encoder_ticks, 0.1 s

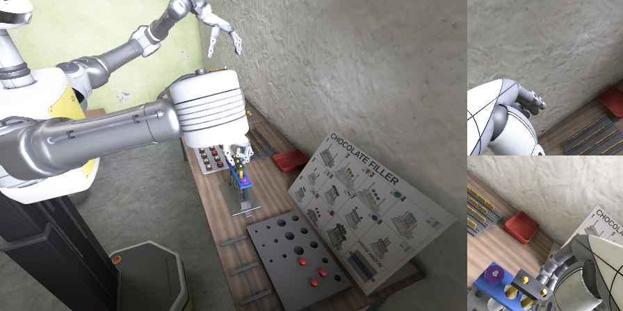R joints 98 48 -97 113 -123 68 -85, 581 -82 183, 2 -4 -100, 100 1 1, 18, tips 16 33 134, 26 68 135, 7 67 135, -11 47 60. L joints 80 65 -42 112 73 -97 60, 656 251 472, 0 0 -100, -100 0 0, 104, tips 9 10 133, 25 -112 135, 6 -113 135, -11 -113 131. Torso joints 743. Base. Camera 371 -698 697, 24 76 -60, 94 -33 -4
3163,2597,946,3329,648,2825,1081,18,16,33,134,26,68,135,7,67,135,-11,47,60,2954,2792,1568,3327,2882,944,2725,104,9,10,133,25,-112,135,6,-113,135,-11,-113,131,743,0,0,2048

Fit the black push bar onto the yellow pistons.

3152,2602,948,3334,634,2814,1092,3,16,59,124,24,54,130,6,54,129,-11,46,60,2954,2792,1568,3327,2881,944,2725,104,9,10,133,25,-112,135,6,-113,135,-11,-113,131,743,0,0,2048
